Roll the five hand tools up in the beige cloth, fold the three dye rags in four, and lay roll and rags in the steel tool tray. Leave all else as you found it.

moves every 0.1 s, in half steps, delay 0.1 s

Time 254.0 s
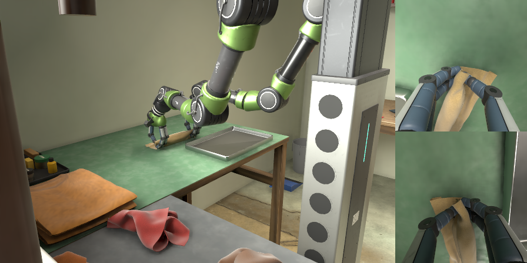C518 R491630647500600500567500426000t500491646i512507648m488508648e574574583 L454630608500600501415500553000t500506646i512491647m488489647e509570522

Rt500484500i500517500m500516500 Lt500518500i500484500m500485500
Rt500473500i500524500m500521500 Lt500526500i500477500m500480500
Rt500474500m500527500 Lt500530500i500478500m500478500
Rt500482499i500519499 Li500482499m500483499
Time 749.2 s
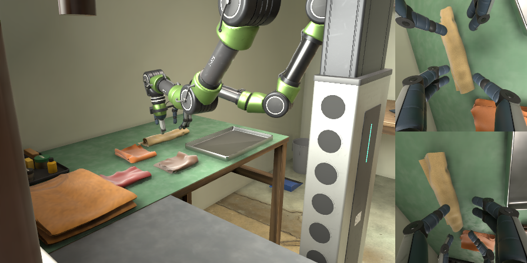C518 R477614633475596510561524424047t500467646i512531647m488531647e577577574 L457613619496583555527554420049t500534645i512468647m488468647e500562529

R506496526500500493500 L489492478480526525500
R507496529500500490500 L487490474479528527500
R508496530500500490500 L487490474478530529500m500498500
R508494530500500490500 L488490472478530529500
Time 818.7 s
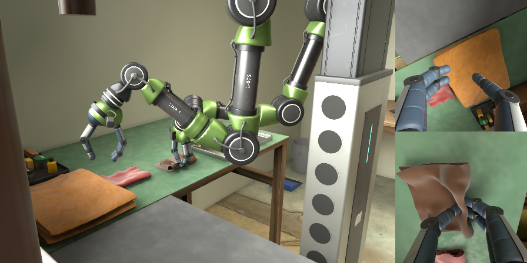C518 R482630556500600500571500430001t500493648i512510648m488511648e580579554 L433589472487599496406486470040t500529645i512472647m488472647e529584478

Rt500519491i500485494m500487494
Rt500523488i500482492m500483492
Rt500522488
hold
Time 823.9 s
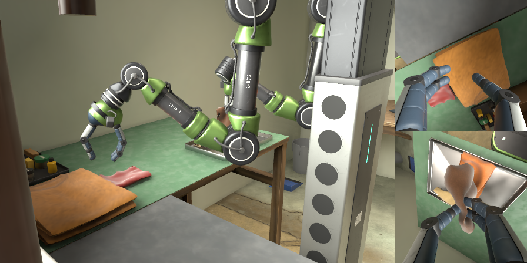C518 R535590609505594534470534411000t500494647i512510648m488510647e603584559 L433589472487599496406486470040t500529645i512472647m488472647e529584478

R544502542500522500500
R544504542500520500500
R542504541500518500500
R542504541500518500500
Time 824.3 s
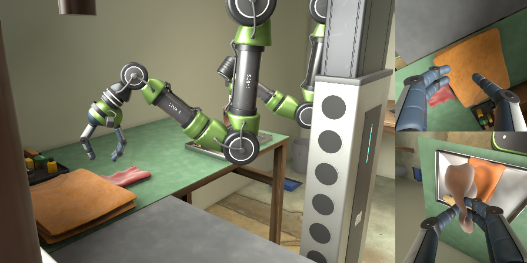C518 R542591616509594533459534416000t500494647i512510648m488510647e603584559 L433589472487599496406486470040t500529645i512472647m488472647e529584478

R542504541500518500500
R542504541500518500500
R542506541503518499500
R542504541503518499500
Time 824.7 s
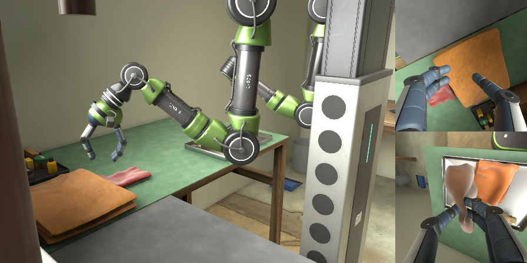C518 R549592623512594532450534420000t500494647i512510648m488510647e604584560 L433589472487599496406486470040t500529645i512472647m488472647e529584478

R542504541501518498500
R541504543500518500500
R541506543500518500500
R540510540502516501500
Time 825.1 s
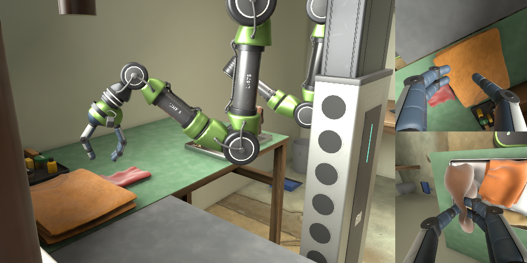C518 R556593630516594531442534426000t500494647i512510648m488510647e604584560 L433589472487599496406486470040t500529645i512472647m488472647e529584478

R538516536500514500500
R533526530500510500500
R526532525
R521530519
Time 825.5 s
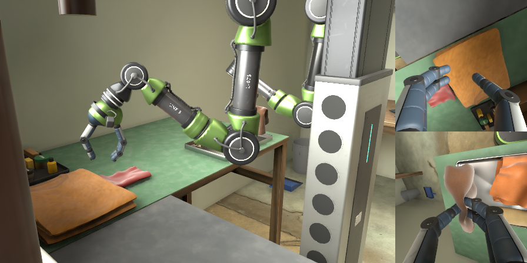C518 R562595636518594529436534431000t500494647i512510648m488510647e604584561 L433589472487599495406486470040t500529645i512472647m488472647e529584478

R515524513
hold
hold
hold
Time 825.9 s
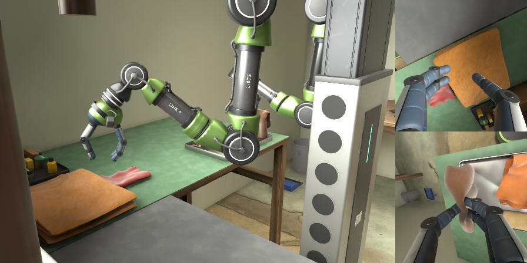C518 R564600639518594529436534431000t500494647i512510648m488510647e606584560 L433589472487599495406486470040t500529645i512472647m488472647e529584478

hold
hold
hold
hold
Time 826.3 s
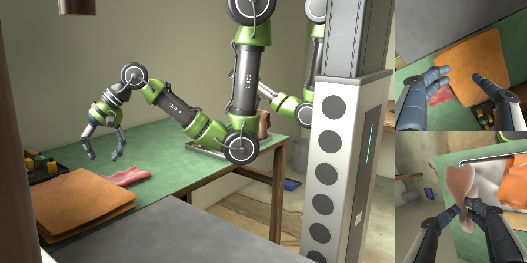C518 R564600639518594529436534431000t500494647i512510648m488510647e606584560 L433589472487599495406486470040t500529645i512472647m488472647e529584478

hold
hold
hold
hold
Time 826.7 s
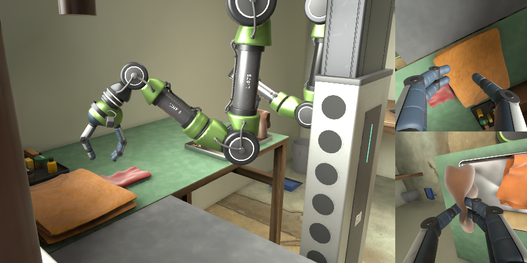C518 R564600639518594529436534431000t500494647i512510648m488510647e606584560 L433589472487599495406486470040t500529645i512472647m488472647e529584478

R503500499503502499500
R503500502505502496500
R505500503510502492500
R507500505512500489500
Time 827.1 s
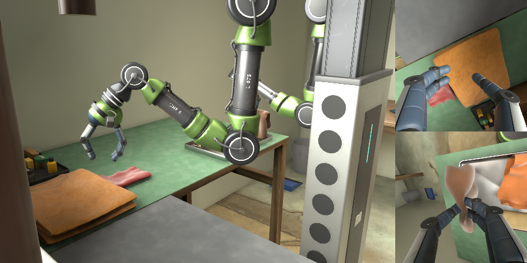C518 R565600639519593530436535432000t500494647i512510648m488510647e606584560 L433589472487599495406486470040t500529645i512472647m488472647e529584478

R508500506516500487500
R512500508519500484500
R512500508520502482500
R512500508520502482500
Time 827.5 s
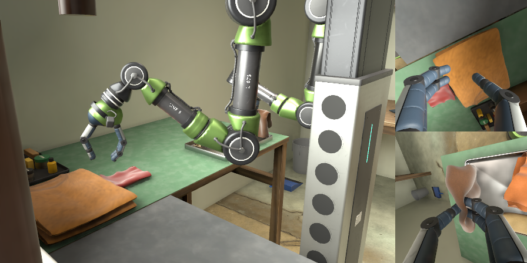C518 R566600641526589538438545435000t500494647i512510648m488510647e607584559 L433589472487599495406486470040t500529645i512472647m488472647e529584478

R510500507519502484500
R510500507517500485500
R509500504514500490500
R508500503510500492500
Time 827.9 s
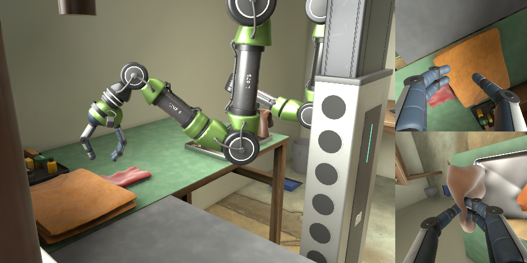C518 R567600642535582546443558442000t500494647i512510648m488510647e608584558 L433589472487599495406486470040t500529645i512472647m488472647e529584478

hold
hold
hold
hold
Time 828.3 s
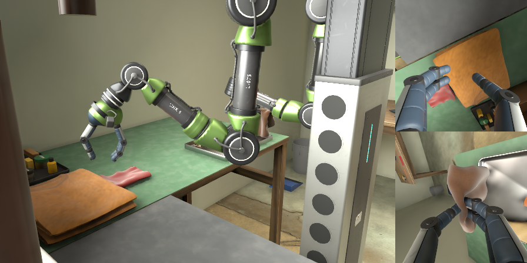C518 R568600643537578550445562444000t500494647i512510648m488510647e608584558 L433589472487599495406486470040t500529645i512472647m488472647e529584478

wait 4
R501502496
R499504494
R494510491
R491514489
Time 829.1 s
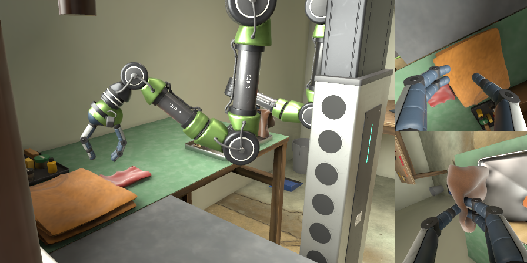C518 R568600642537578550445562444000t500494647i512510648m488510647e608584558 L433589472487599495406486470040t500529645i512472647m488472647e529584478

R489518485499500502500
R487518484
R486518481498500503500
R485516483495500504500
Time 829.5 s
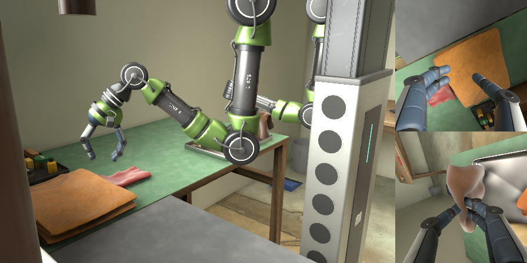C518 R566603640537579550445561444000t500494647i512510648m488510647e608584558 L433589472487599495406486470040t500529645i512472647m488472647e529584478

R484516481495500504500
R484516481495500504500
R485516480495500504500
R485516480494500505500
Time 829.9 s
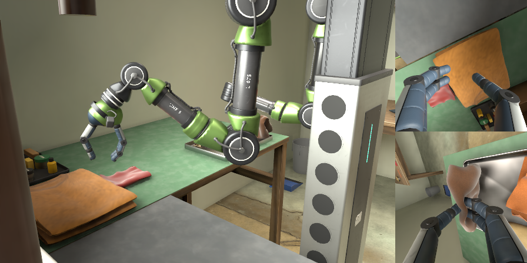C518 R563606637535581548443559442000t500494647i512510648m488510647e608584558 L433589472487599495406486470040t500529645i512472647m488472647e529584478

R485516483494500505500
R485516483494500505500
R485518483493500507500
R485518483492500509500
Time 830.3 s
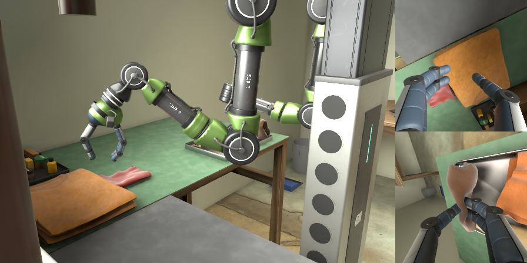C518 R560609634533583545442555440000t500494647i512510648m488510647e607584558 L433589472487599495406486470040t500529645i512472647m488472647e529584478

R486520485490500508500
R487520487490500508500
R489520485490500508500
R489520485489500509500
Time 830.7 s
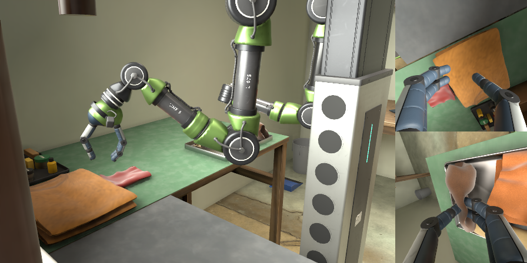C518 R557613631529587540440549437000t500494647i512510648m488510647e607584559 L433589472487599495406486470040t500529645i512472647m488472647e529584478

R489522485489500509500
R490522486489500509500
R491524489487500508500
R492524490486500510500
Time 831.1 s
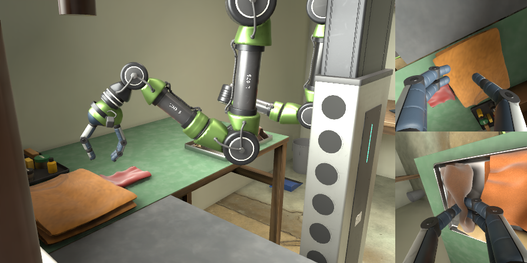C518 R555616629525590535437542435000t500494647i512510648m488510647e607584559 L433589472487599495406486470040t500529645i512472647m488472647e529584478

R494526491485500511500
R494526491485500511500
R496526492487500513500
R495524494488500511500
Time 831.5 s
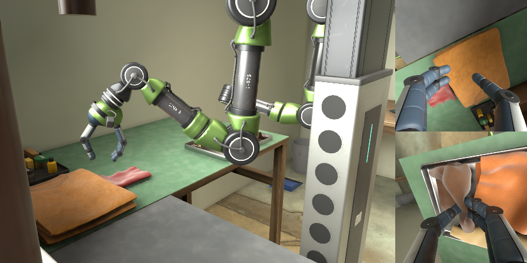C518 R554621627519594527435533431000t500494647i512510648m488510647e607584559 L433589472487599495406486470040t500529645i512472647m488472647e529584478

R496520495490500508500
R498514496492500504500
hold
hold
